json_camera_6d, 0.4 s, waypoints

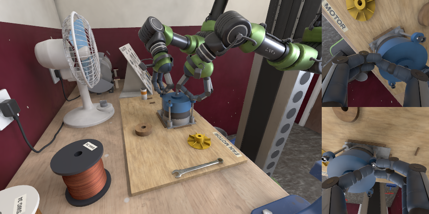R 9 -52 592, 5 91 41, -48 -34 81, 2, tips 0 -13 128, 12 10 131, -12 4 129. L 113 -24 527, -4 88 47, -94 -19 28, 0, tips 0 10 126, 12 2 126, -12 -8 131. Base. Camera 322, -3 -90 -44
{"right": {"position": [0.009, -0.052, 0.592], "rotation": [-0.874, 0.239, -0.423, -0.483, -0.340, 0.807], "gripper": 0.002, "thumb": [0.000, -0.013, 0.128], "index": [0.012, 0.010, 0.131], "middle": [-0.012, 0.004, 0.129]}, "left": {"position": [0.113, -0.024, 0.527], "rotation": [-0.332, 0.431, -0.839, -0.943, -0.189, 0.275], "gripper": 0.000, "thumb": [0.000, 0.010, 0.126], "index": [0.012, 0.002, 0.126], "middle": [-0.012, -0.008, 0.131]}, "base": [0.000, 0.000, 0.000]}

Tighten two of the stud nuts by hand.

{"right": {"position": [0.010, -0.052, 0.590], "rotation": [-0.917, 0.203, -0.342, -0.394, -0.352, 0.849], "gripper": 0.000, "thumb": [0.000, -0.002, 0.121], "index": [0.012, -0.001, 0.125], "middle": [-0.012, -0.004, 0.125]}, "left": {"position": [0.113, -0.024, 0.527], "rotation": [-0.423, 0.411, -0.807, -0.904, -0.246, 0.349], "gripper": 0.000, "thumb": [0.000, -0.001, 0.119], "index": [0.012, 0.008, 0.124], "middle": [-0.012, 0.005, 0.123]}, "base": [0.000, 0.000, 0.000]}
